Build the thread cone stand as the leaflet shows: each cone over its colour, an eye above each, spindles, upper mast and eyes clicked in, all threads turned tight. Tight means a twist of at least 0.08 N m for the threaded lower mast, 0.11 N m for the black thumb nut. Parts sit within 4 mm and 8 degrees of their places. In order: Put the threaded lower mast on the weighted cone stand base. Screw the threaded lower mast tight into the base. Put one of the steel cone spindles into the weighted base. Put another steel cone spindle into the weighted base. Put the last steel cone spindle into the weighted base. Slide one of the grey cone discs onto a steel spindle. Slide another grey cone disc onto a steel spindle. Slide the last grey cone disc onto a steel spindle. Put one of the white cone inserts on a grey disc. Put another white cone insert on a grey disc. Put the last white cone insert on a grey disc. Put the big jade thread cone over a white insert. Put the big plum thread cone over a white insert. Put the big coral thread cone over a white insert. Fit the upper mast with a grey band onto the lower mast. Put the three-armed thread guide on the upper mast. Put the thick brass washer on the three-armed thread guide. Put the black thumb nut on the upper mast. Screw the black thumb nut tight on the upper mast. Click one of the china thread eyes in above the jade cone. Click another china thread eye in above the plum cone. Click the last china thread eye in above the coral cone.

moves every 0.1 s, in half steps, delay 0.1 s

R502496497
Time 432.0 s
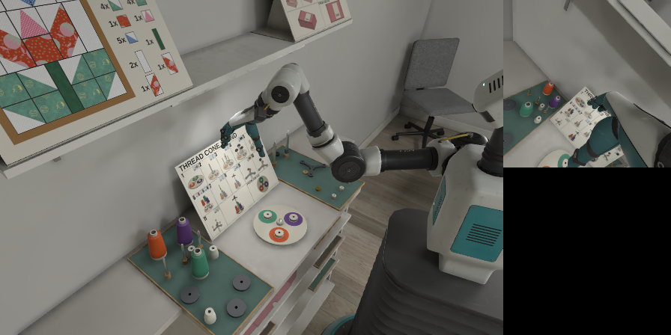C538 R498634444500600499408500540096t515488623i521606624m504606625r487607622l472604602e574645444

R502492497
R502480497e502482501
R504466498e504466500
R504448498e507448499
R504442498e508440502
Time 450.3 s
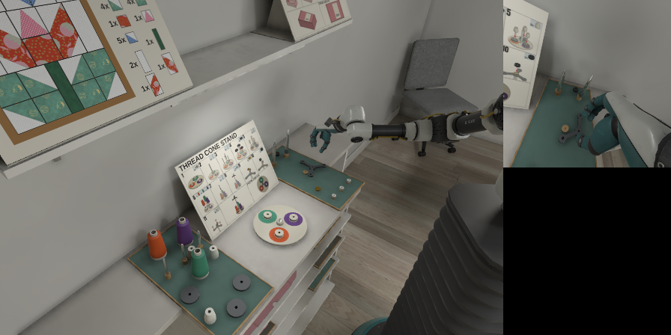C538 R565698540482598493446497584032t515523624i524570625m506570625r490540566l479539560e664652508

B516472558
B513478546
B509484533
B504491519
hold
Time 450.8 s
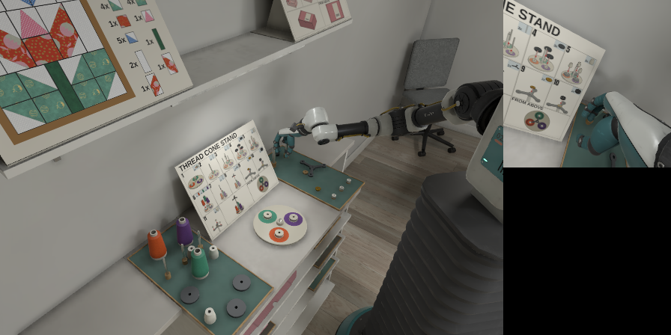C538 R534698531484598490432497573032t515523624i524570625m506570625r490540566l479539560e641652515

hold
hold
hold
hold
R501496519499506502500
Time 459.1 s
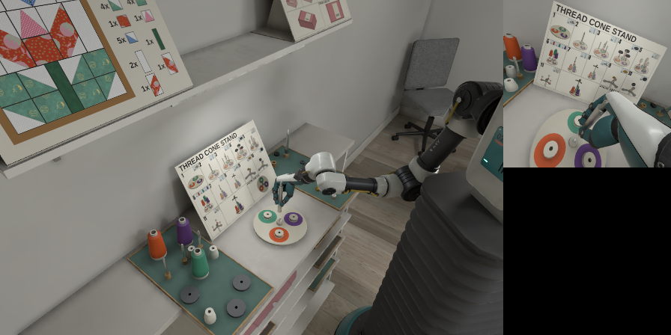C538 R531710467479595478428500569004t516536624i523552624m506559626r490543556l478541551e638680461

R499512493
hold
hold
R504496498t499513495i499498499
Rt499511496i499500500m500491496
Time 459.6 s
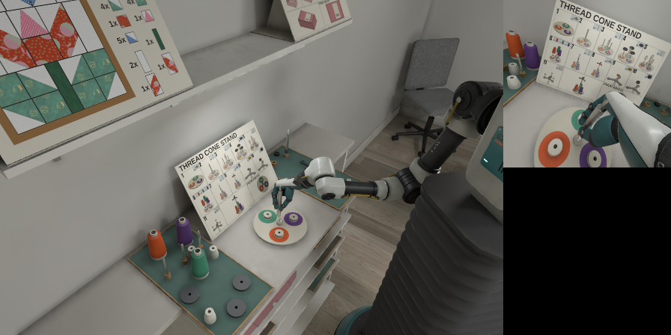C538 R530712466479595477428500569004t516537624i524552625m506559626r490543556l478541551e638680460

hold
hold
Rt499511496i500498499
hold
hold
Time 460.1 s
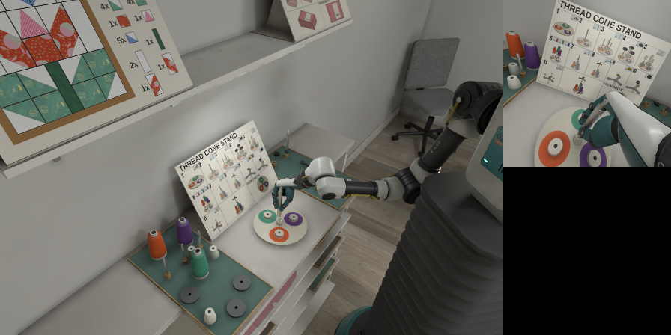C538 R531711466479595477428500569005t515536624i524553625m506559626r490543556l478541551e638680460

R503504499
R507510499
R509514500
R507512499
R505510499
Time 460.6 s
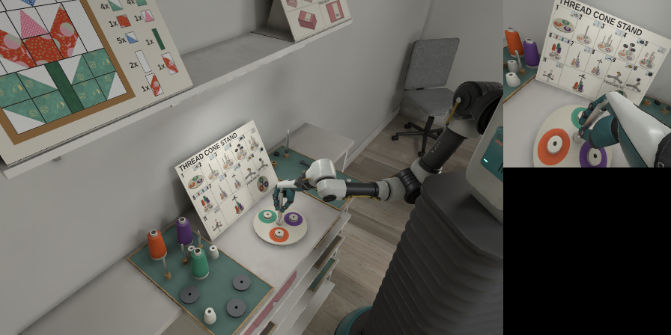C538 R532714466479595477428500569005t515536624i524553625m506559626r490543556l478541551e640681460

R504506498
R501506498
R499504497
R501502498
R501498498
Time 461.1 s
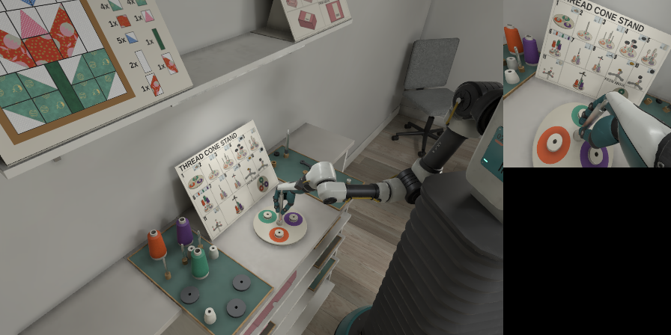C538 R532716466479595477428500569005t515536624i524553625m506559626r490543556l478541551e640681460

Ri499500500
hold
hold
R501500498
R501504498t499508498m500492497
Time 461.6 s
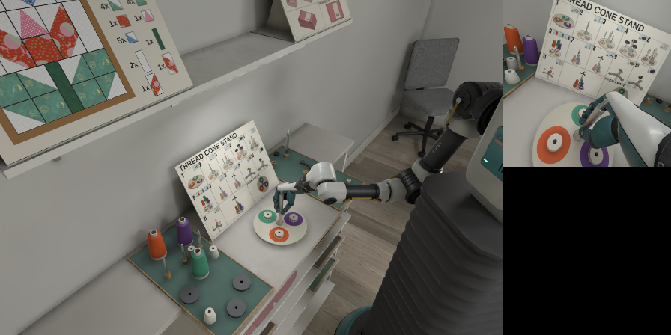C538 R532717466479595477428500569005t515536624i523553625m506559626r490543556l478541551e640681460

R501504498t500503499m500497499
Rt500499500i500501500m500501500
Rt500498499i500503500m500505500
Rt500497499i500505500m500506500
Rt499493500i501513500m500507500r500498504l500499504
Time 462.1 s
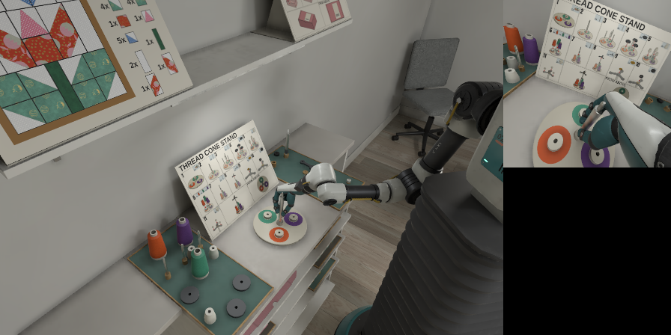C538 R532718466479595477428500569013t516532624i523556625m506563626r490543556l478541551e641681460

Rt499493500i500511500m500504500l500499503
Rt499496500i500507500r500498507l501498506
Rt500499500r500500504l500500503
Rt500501500r500500502l500500503
R501492498r500500502l500500502
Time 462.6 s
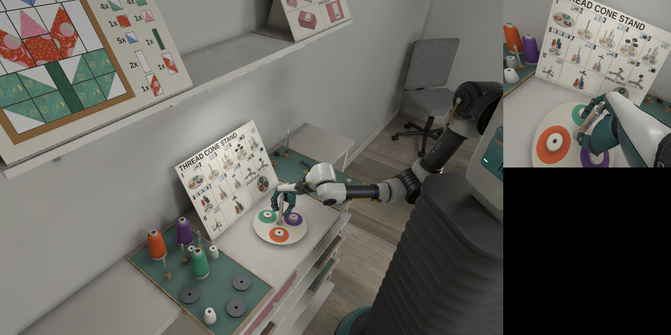C538 R532718466479595478428500569025t515526624i523567625m506567626r490541563l478540557e641681460

R501472498497500505500t500501500
R503450499496500507500r500500502
R501448498504500498500r500500502l501500501
R499460495516500484500
R495468493523500476500
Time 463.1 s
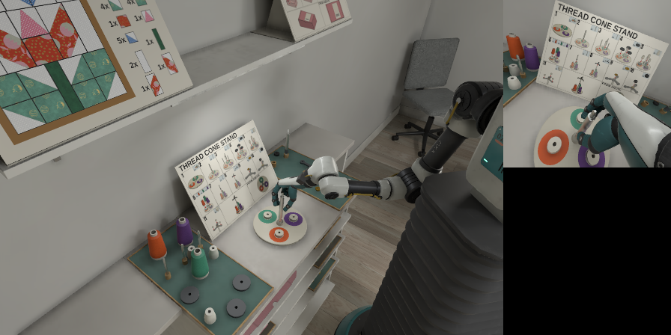C538 R532709467480596480428500569024t515527624i523567625m506567626r490541565l479540559e638680459

R496470491527500474500
R498470492526498475500
R498472492525492477500i500501501m500499500
R499482495518460485500t500505499i500499500m500497499
R501492498508424493500t500501500i500498500m500499500
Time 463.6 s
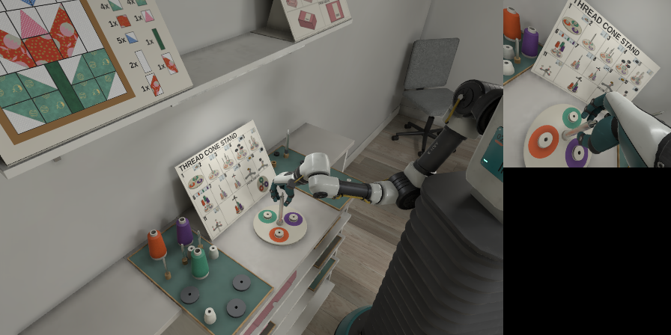C538 R532703465500600499422500562023t515528624i524567626m506565625r490541566l479540559e628678451

R503496502503400499500t500506499i500497499m500497499
R503494502499394502500t500499500i500499500m500501500
R501496498499394502500
R502496497499394502500t500497501
R500496496497394501500
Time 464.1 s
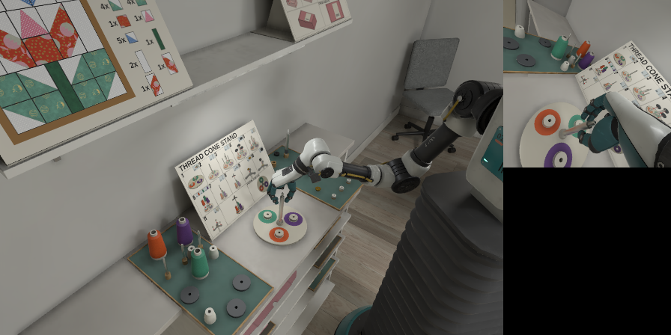C538 R532704466500600501402501480021t515529624i524565625m506565625r490541566l479540559e632676474

R502496497497394501500
R501496498497394501500
R501496498497394501500t500506500i500496500m500495500
R501494498498394499500
R501494498498394499500t500506500i500495500m500495500
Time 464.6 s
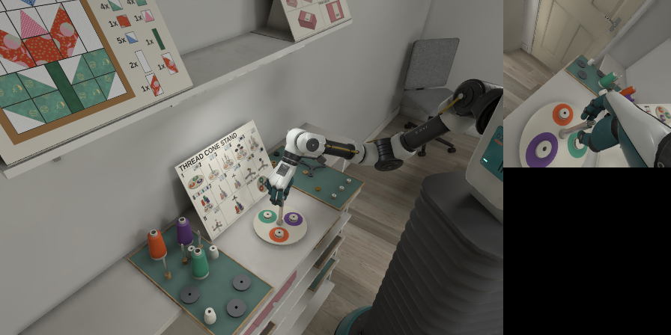C538 R532704466500600501454501411015t515532625i524562625m506562625r490541566l479540559e619666486

R500494496498392499500t500505500i500495500m500495500
R500496496498400499500t500500499i500495500m500495500
R501494494498434499500i500499500m500495500
R505494496498470499500t500500499i500501500m500495500
Rm500495500
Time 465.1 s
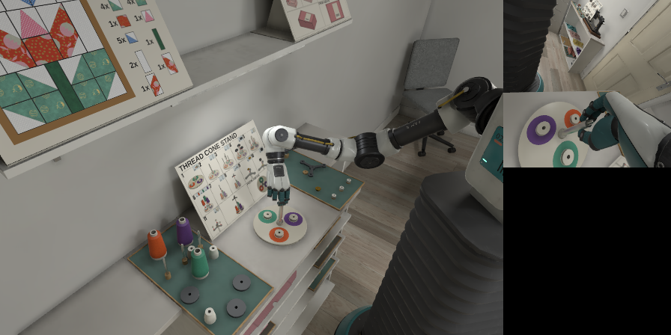C538 R532703466500600500518500402010t515532624i524559626m506555625r490541566l479540559e602657477

R504496500t500503499i500498499m500499499
Rt501509498i499494499m500498498r500500499l500500499
Rt501510497i499494498r500500497l500500497
R502496497500508500500t501510497m500497498
R504496498500522500500t501511497i499494498m500496498r500500497
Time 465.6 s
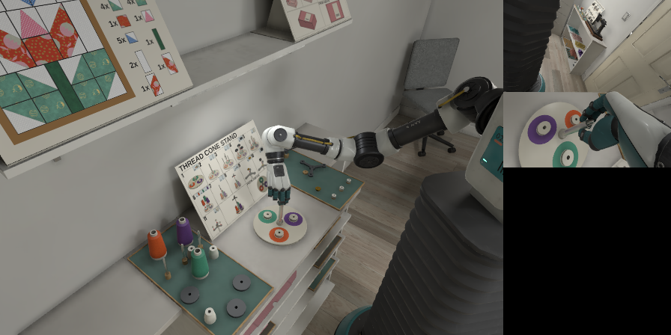C538 R532703466500600499517499401007t515534624i524557625m506553624r490541563l479540557e602657477

R503496499502548501500r500500497l501501498
R503496499502584501500l501501498
R504496498500608500500r500500497l501501498
R504496498499614502500t502512496i498493497l500500498
R503496495499614502500t503515495i498492497m499495498r500501497l500500498
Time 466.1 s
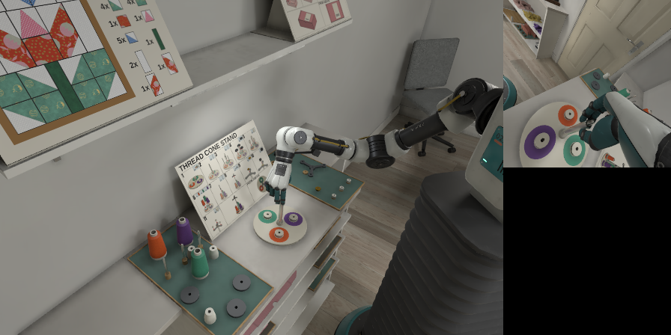C538 R532703466501600500450501413006t514534624i524557625m506553624r490541559l479541554e620666486

R503496495499616502500m499494497l500500498
R503496495499618502500t504516495r500501498
R501496494499618502500l500501499
R501496494500616500500m500495498r499501499
R501496494502616501500
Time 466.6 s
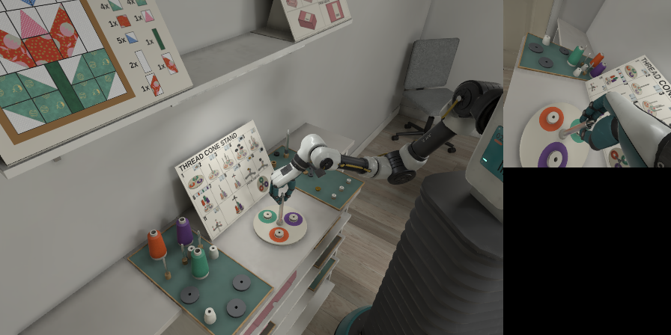C538 R532704467500600499400500493005t513535624i524557625m506552624r490542557l478541551e633677472

R499496493503616499500
R499496493501618498500
R498496492501620498500
R497496494501622498500
R497496494503620499500
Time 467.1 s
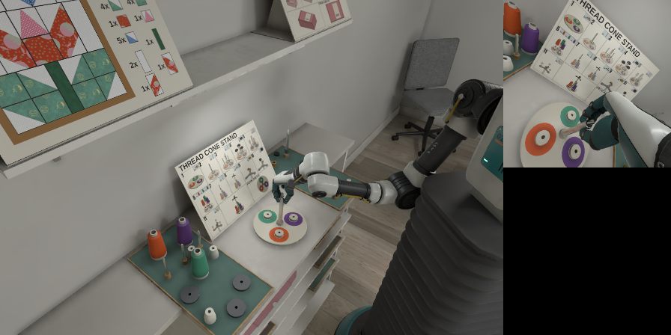C538 R533704466500600499441501581005t513535624i524557625m506553624r490542556l478542551e625676447

R497496494502620501500
R497494494502606501500t504510497i499494498m500497498
R496494495501562498500t501502500i500499500m500499500
R496494495501518498500t500498500i500501500m500501500
R496494495500484500500t500496500i500504500m500503500
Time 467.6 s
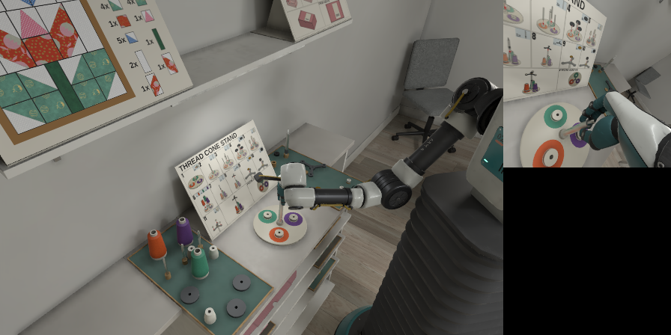C538 R532703466500600501504499600007t513534624i524558626m506554625r490542556l478542551e611668441

R498496496500460500500t501494500i500507500m500509500r500500501l500500501
R498496496498426499500t501494500i500507500m500512500r500500502
R499498497499398497500t501497500i500504500m501511500r500498506l501497503
R504498498500384500500t501500500m501504500r500499504l500499503
R505496499502380501500l500499502
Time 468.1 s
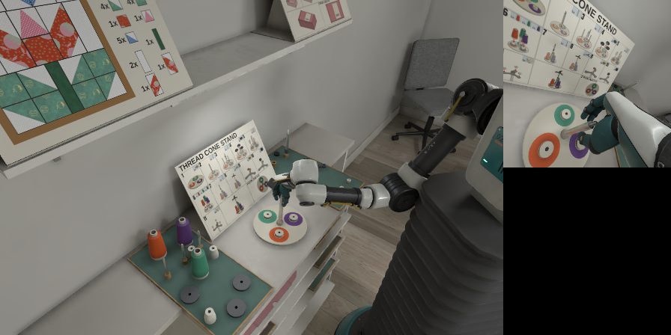C538 R531704466501600499444501583023t514528624i524565625m506568625r490541561l478540554e623676446

R504496500502380501500m500498500r500500502l500500502
R503496499500380500500
R501496498500382500500r500500502
R501496498499384502500r500500502l501500502
R501498498500384500500r500500502
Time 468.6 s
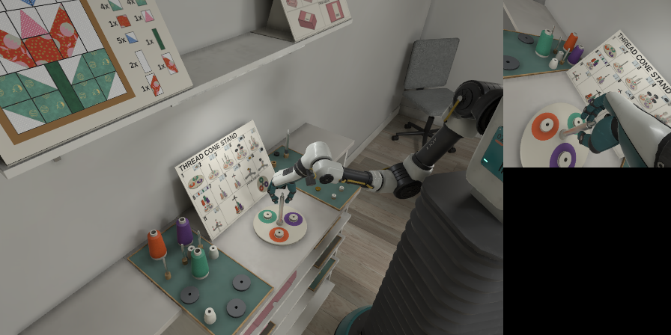C538 R532703466500600501400500497022t514528624i524565625m506566625r490541564l478540557e632677469

R501498498498386499500r500500502
R501496498498384499500l500500502
R501496498498382499500t501504500i500495500m500496500
R501496498498380499500
R501496498498380499500t500504500i500495500m500496500
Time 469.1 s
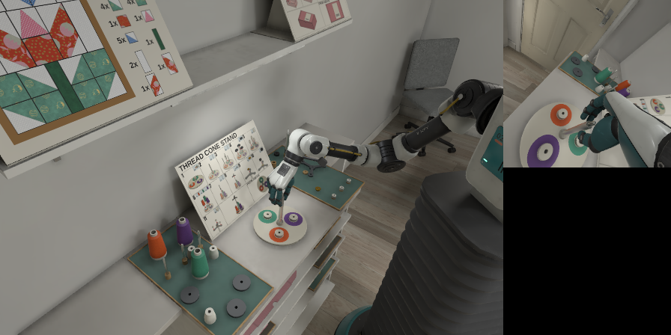C538 R532704466500600501447501416016t515531624i524562626m506563625r490541566l478539559e621667486

R500496500498380499500t500501500i500494500m500495500
R499494497498386499500t500498500i500495500
R502494497498422499500t500498500i500494500m500495500
R505494496i499499499m500495500
Rm500495500
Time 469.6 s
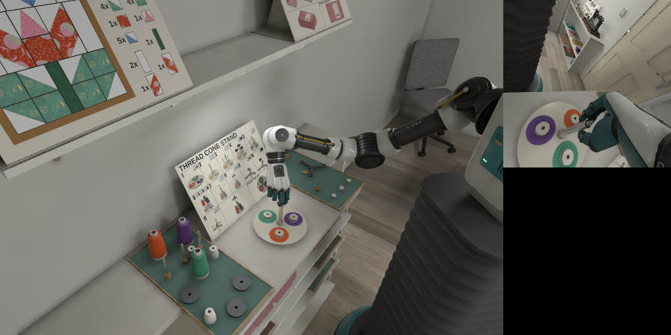C538 R531704465499600500518500402011t515530624i524557626m506556625r490541566l478539559e602658477

Rm500495500
Rt500504499i500497499m500500499
Rt501508498i499494499m500498498r500500499l501500499
R501496498t501513497i499492498m499496497r500500497l501500497
R501496498500502500500t501511497
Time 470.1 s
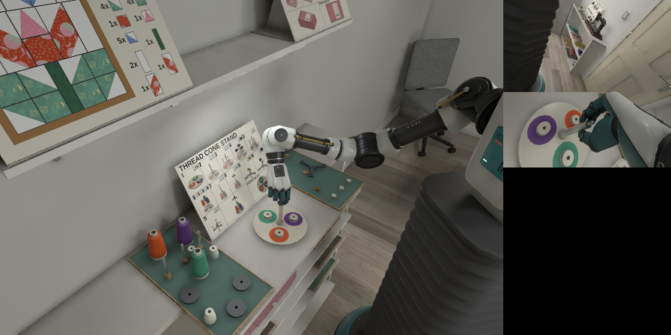C538 R532703466500600500518500402007t515533624i524556626m506553624r490541565l479540558e602657477

R503496499500512500500i498492497r500500497l501500497
R503496499500530500500t501510497r500500497l500500498
R503496499500566500500m500498500l500500498
R503496499500598500500r500500497l500500498
R503496499500614500500t502511497i498491497l500501498
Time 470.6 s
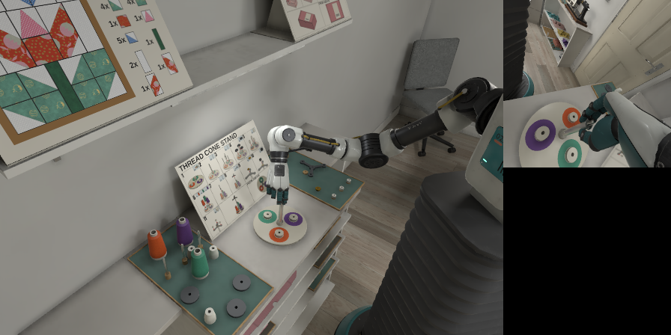C538 R532703466500600500478500402005t514533624i524556626m505552624r490540560l479540554e612663484

R504496498499616502500t502514496i498490496m500497498r500501497l500501498
R502498497499616502500t503515495i498489496m500496497l500501498
R503496495499618502500m500496498r500501498l500501498
R503496495500620500500t504516495i497488496m500495498r500501498
R501496494502618501500l500501499
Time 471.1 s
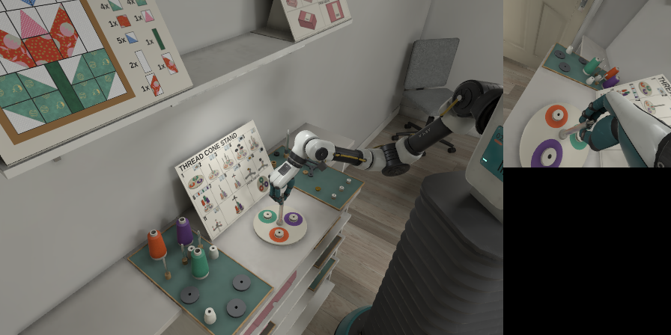C538 R532703466500600499406500465004t513534624i524555626m506552624r490542557l478541551e631674480

R501496494502614501500
R501496494502614501500
R501496494501616498500
R499496493501620498500
R499496493501622498500
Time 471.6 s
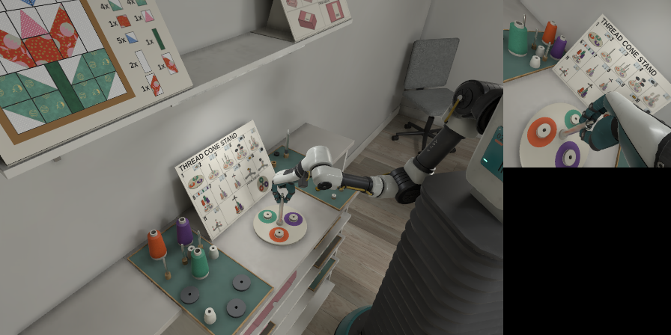C538 R532703467500600499419500558004t513534624i524555626m506552624r490542556l478542551e629678453

R499496493501622498500
R498496492501622498500
R498496492501620498500t505514495m500496498r500501500
R498496492501586498500t502507498i499495498m500498499
Rt500499500i500501500m500501500r500499500
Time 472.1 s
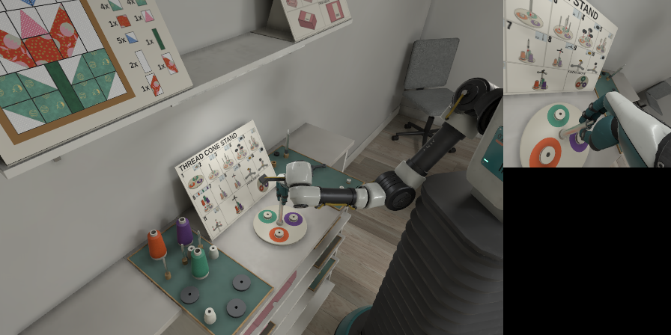C538 R533703466500600500501500600005t513534624i524555626m505552624r490543556l478542551e612669442

R497496494500498500500t500497500i500503500m500502500r500499500
R497496494500474500500t501495500i500504500m500504500
R499496495500444500500t501492500i500510499m500511500r500499502l500499501
R498496496498410499500t502496501i500508500m501512500r500499506l501498505
R501498498500388500500t502499501i500505500m501511500r500499505l500499504
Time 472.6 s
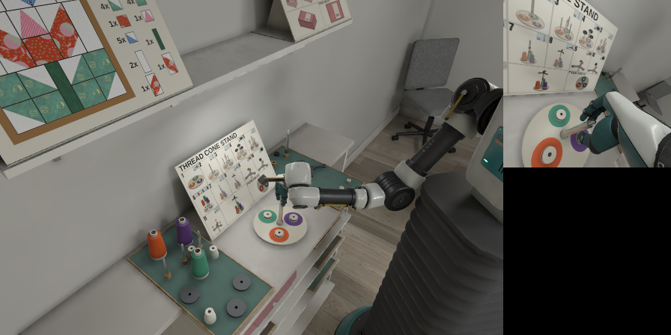C538 R531703466500600500470500595023t514527624i524565626m506564625r490541559l478541553e618673443

R504496500502382501500t501502500m501503500l501498504
R505496499502380501500m500499501r500500502l501498503
R504496498500380500500i500499500m500497500r500500502l501499503
R502498497500382500500r500500502
R501498498500382500500r500500502
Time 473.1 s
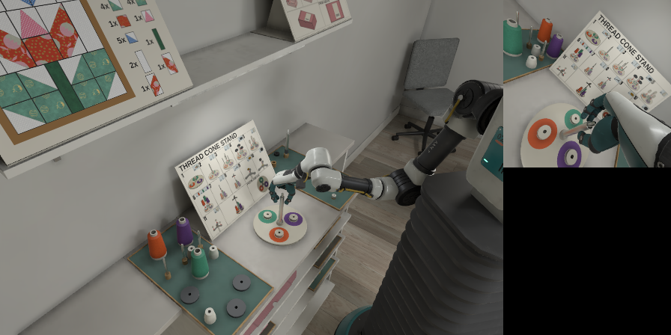C538 R532703466500600500404500527022t515529624i524565626m506566625r490540563l479539558e632679461

R501498498500384500500r500500502l500500502
R501496498500384500500r500500502
R502498497498384499500l500500501
R501496498498382499500
R500496500498382499500t500504500i500493499m500495500
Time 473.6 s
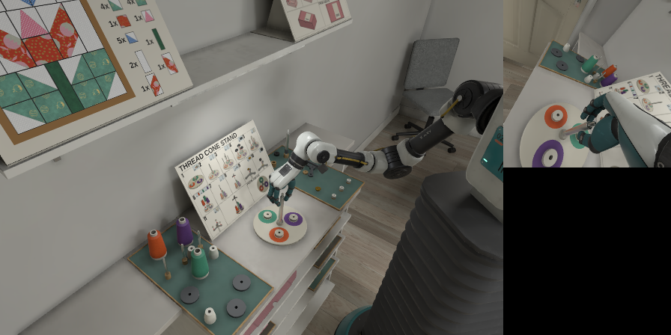C538 R532704466500600501424501435022t515529624i524565626m506566625r490540566l479539560e626670485

R500496500498382499500
R501496498498380499500i500494500m500495500
R502496497498378499500t500503500i500496500m500495500
R502494497498402499500t500503500i500495500m500495500
R503492495498446499500t500498500i499499500m500495500
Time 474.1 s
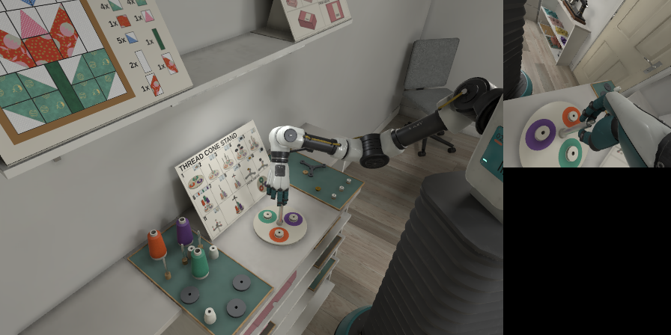C538 R532704466499600500510500400010t515532624i525558626m506557625r490540566l479539560e604659479

Rm500495500
Rt500499500m500495500
Rt501505499i500496499m500500499
R503496499501500498500t501509498i500494498m500499498r500500498l500501498
Rt501509498i499494498m500498498r500500497l501500497
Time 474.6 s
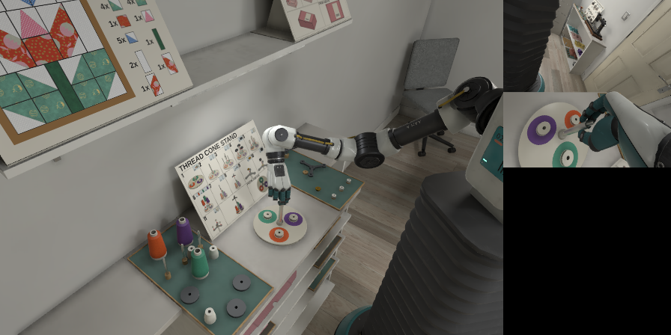C538 R532703466500600500518500402008t515532624i524557626m506554625r490540565l479539559e602657477

R501496498500506500500t501510497i498494498m500496498l501500497
R503496499500520500500t501512497i498493498m499495498r500500497l501500497
R503498499500548500500m499496499r500500497
R503498499500584500500l500500498
R503498499502608501500i498492497m500498499r499500497l500500498
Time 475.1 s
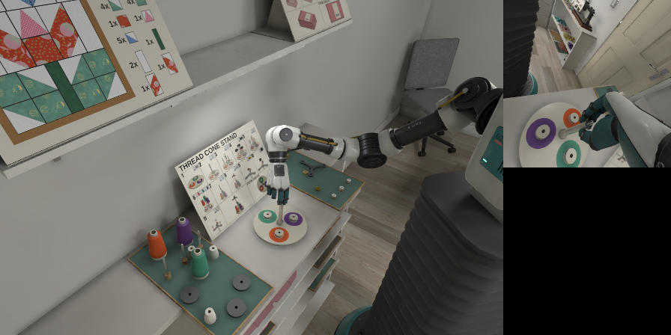C538 R532703466501600500487500401005t514534624i524557626m506552624r491540561l479539555e610662483

R504498498499614502500t502512496i498491496m500497498l500500498
R502498497499614502500t503515495i498490496m500496497r500501497l500501498
R503496495499616502500t504516495i498490496r500501498l500501498
R501496494499618502500
R501496494499618502500r500501499l500501499
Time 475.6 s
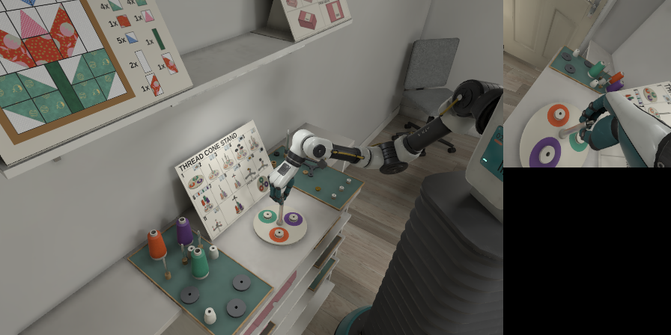C538 R532703466500600500410500456005t513534624i524556625m506552624r490541557l479540552e630673482

R501496494502616501500
R501496494502616501500
R499496493500616500500i498490496m500495498r499501499l500501499
R499496493500618500500
R499496493501620498500
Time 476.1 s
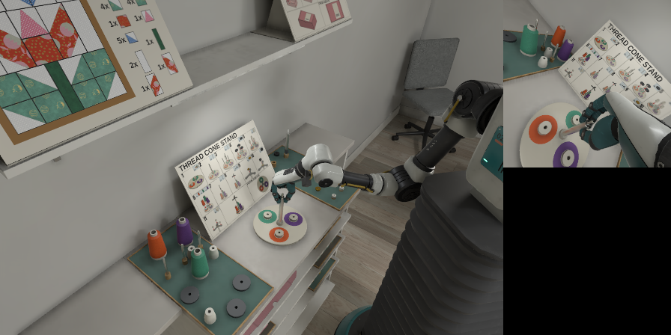C538 R532703467500600499414500550005t513535624i525556625m506553624r490542556l478542551e630678455

R498496492501620498500
R497496494503622499500
R497496494502622501500t506515495i497489496r500501500
R497496494502606501500t504510497i498493498m500497499
R496494495500564500500t501502500i499498500m500499500r500499500
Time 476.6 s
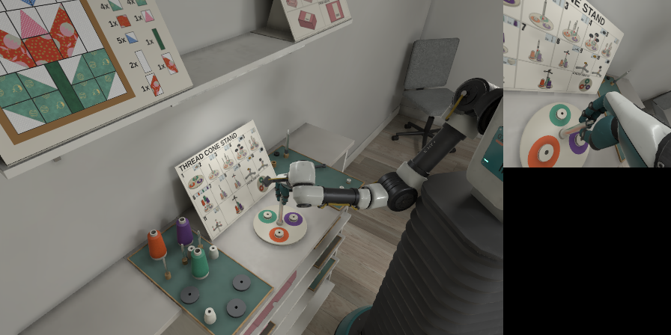C538 R533704466499600500495500600005t513535624i525556626m506553624r490543556l478542551e613670442

R497494498500518500500t500498500i500501500m500502500r500499500
R497496498500484500500t500496500i500503499m500504500
R497496498500460500500t501494500i501509500m500509500r500500501l500500501
R499496497498426499500t502493500i500509500m500511500r500499504l500498504
R504498498500400500500t502497500i499506500m500510500r500499503l501497504
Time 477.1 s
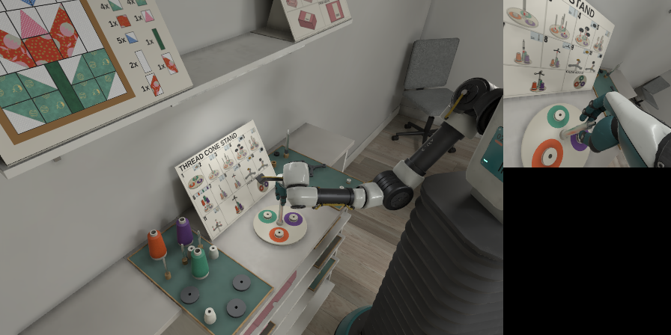C538 R531703466500600499479500598020t513528624i525564626m506562625r490542557l478541552e616672443

R505496499502384501500t502500500m500504500r500499506l501499503
R504496500502382501500i499500500l501498503
R502496501500380500500m500498500r500500504
R503498499500380500500r500500502l501499503
R501496498500382500500r500500502
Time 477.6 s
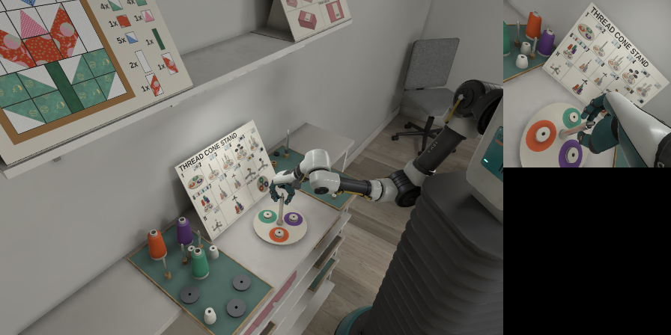C538 R532703466501600500407500536022t515528624i524565625m506566625r490540564l479538557e631679459

R502496497499384502500r500500502
R501496498499386502500l500500501
R501498498498384499500
R501498498498384499500l500501501
R501496498498382499500t500504500i500495500m500496500
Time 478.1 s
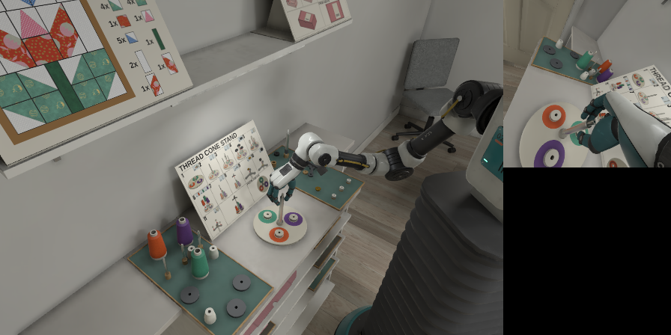C538 R532704466500600501418501443022t515528624i524565625m506565625r490540566l479538559e628671484

R501496498498380499500
R501494498498382499500t500504500i500494500m500496500
R501496498498380499500t500504500i500494500m500496500
R502494497498386499500t500504500i500494500m500496500
R502494497498424499500t500504500i500499499m500496500
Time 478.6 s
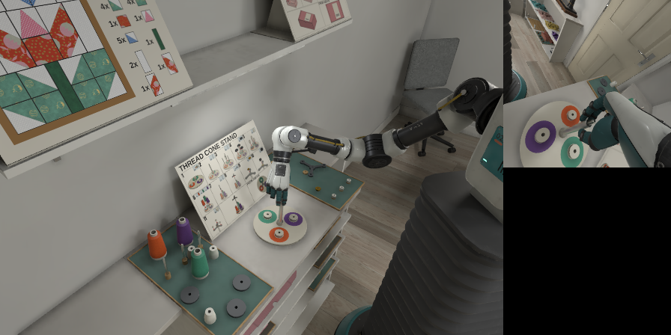C538 R532704466499600500503500400010t515533624i524559626m506559625r490540566l479539559e606660480

R504494498499466497500t500499500m500496500
Rm500496500
R504494500m500496500
Rm500496500
Rt500506499i499498500m500499499
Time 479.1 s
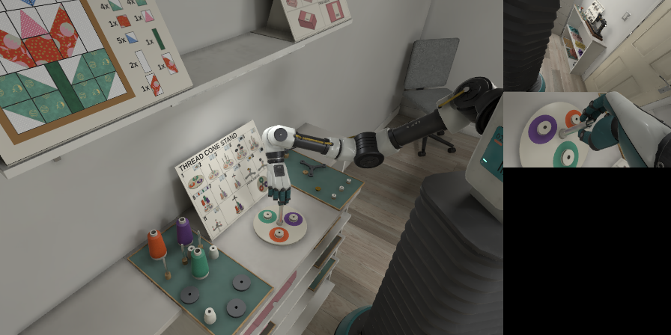C538 R532703466500600500518500402009t515532624i524559625m506554626r490540566l479539559e602657477

R503496499500502500500t501509498i499497499m500497498r500500497l500500497
R503496499500514500500t501510498i499496499l501500497
R503496499500532500500t501510497i499495498m500496497r500500497
R503498499502566501500t501511496i499494498m500495497r500500497l501501498
R503498499502596501500l500500498
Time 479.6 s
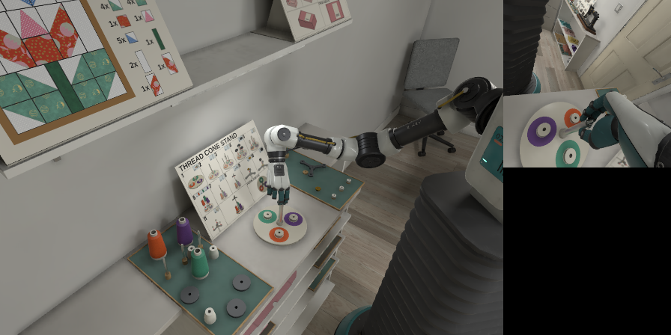C538 R532703466500600500496500400006t515535624i524559625m506554624r490540562l479539556e607660481

R504496498499614502500r500500497l500500498
R504496498499616502500t501513496i498492498m499494498r500500497l500500498
R502496497499618502500t501515495i498492497m499493497l500501498
R503496495499618502500r500501497l500501498
R500496496499618502500t502516495i499491497l500501498
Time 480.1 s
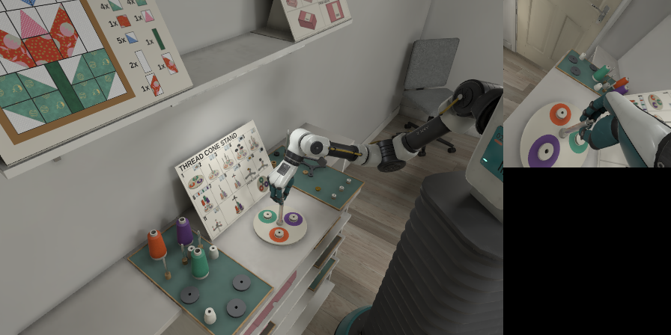C538 R532703467501600500415500448005t514536624i523558625m505553624r490541558l479540553e629672484

R500496496502616501500
R500496496502616501500
R500496496502616501500m500496499r500501499l500501499
R498496496502618501500
R498496496503618499500
